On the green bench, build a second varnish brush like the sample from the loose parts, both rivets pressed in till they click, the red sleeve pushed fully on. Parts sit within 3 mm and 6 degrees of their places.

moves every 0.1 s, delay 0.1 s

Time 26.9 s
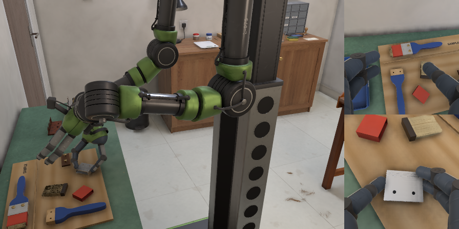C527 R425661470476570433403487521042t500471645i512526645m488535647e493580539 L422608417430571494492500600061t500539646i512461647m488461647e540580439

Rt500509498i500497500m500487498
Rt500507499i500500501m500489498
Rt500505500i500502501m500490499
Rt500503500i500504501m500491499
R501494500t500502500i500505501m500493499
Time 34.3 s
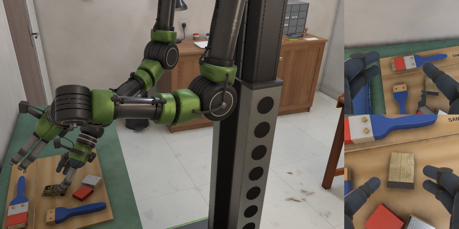C527 R413653445439580498481488597060t500461645i512538646m488538646e492579529 L408608412430571494492500600061t500539646i512461647m488461647e527579433

hold
R501508500
R501516500500500499500
R501522500
R500520501
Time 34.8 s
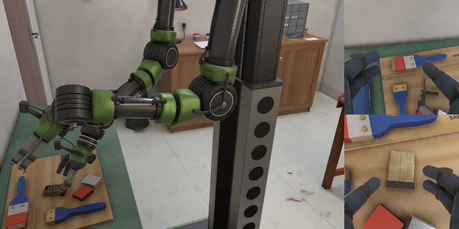C527 R413656444440580498481488597060t500461645i512538646m488538646e492579528 L408608412430571494492500600061t500539646i512461647m488461647e527579433

R501514501
hold
hold
R501499501
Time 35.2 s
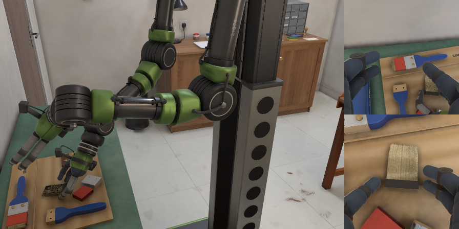C527 R413661444440580498481488597060t500461645i512538646m488538646e490578526 L408608412430571494492500600061t500539646i512461647m488461647e527579433

hold
Rt500504500i500496500m500496500
Rt500510500i500495500m500495500
Rt500505500i500495500m500495500
Rt500505500i500495500m500495500
